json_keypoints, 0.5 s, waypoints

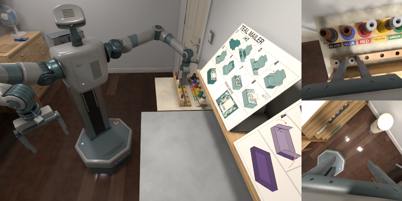R 436 -372 236, 0 0 -100, 0 -100 0, 128. L 400 675 35, 0 0 -100, 75 -66 0, 39. Base. Camera 1061 -334 856, -55 51 -66, 68 73 0
{"right": {"points": [436.3, -372.0, 355.5, 436.1, -297.9, 235.6, 436.1, -445.9, 235.4]}, "left": {"points": [399.7, 675.1, 154.9, 422.1, 655.8, 34.9, 378.1, 694.8, 34.8]}, "base": [0.0, 0.0, 0.000]}

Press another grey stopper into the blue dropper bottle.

{"right": {"points": [435.9, -372.2, 355.5, 435.9, -298.0, 235.6, 435.8, -446.0, 235.4]}, "left": {"points": [399.3, 675.3, 154.4, 407.1, 668.8, 34.4, 392.2, 682.0, 34.4]}, "base": [-0.1, 0.1, 0.000]}
